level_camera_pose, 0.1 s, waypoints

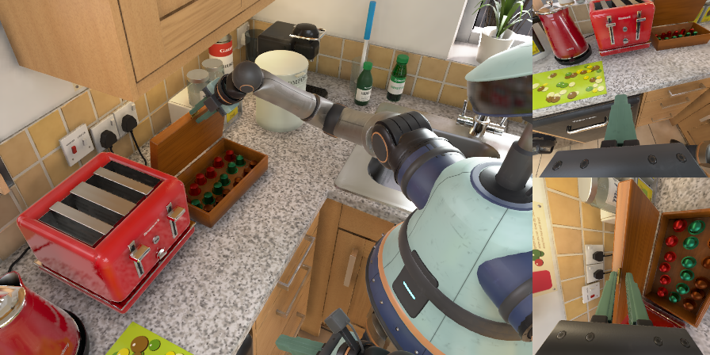R -177 621 929, -60 70 38, 60 71 -36, 16. L 36 705 350, -66 57 49, 60 0 80, 0. Camera 853, 0 67 74, 100 -1 0
R456655482440570538560571464016 L509676337434557549560500580000

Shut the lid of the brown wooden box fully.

R465659477440570538560571464010
